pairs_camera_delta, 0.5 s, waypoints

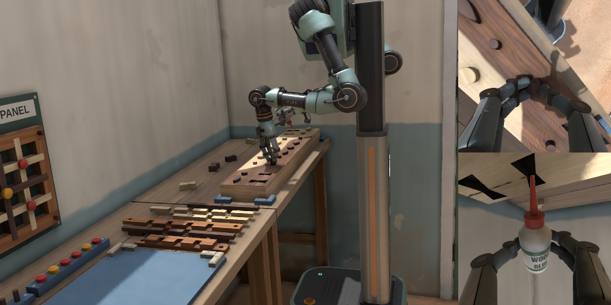R 260 -176 2268, -66 29 70, -66 23 -72, 36, tips 0 -26 146, 12 26 147, -12 28 147. L 160 18 1758, 20 93 30, 41 20 -89, 13, tips 0 16 145, 12 -15 147, -12 -14 147. Base. Camera 534, -9 -97 -23

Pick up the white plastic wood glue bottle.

R: position x=+0 y=+0 z=+0 grip=-15 thumb thumb_x=+0 thumb_y=+6 thumb_z=-1 index index_x=+0 index_y=-3 index_z=-1 middle middle_x=+0 middle_y=-5 middle_z=-1 | L: position x=-3 y=+6 z=+0 rotation rx=-1.5 ry=-0.7 rz=+3.4 grip=-13 thumb thumb_x=+0 thumb_y=-6 thumb_z=-2 index index_x=+0 index_y=+4 index_z=-1 middle middle_x=+0 middle_y=+4 middle_z=-1 | base forward=+0 left=+0 turn_left=+0.0
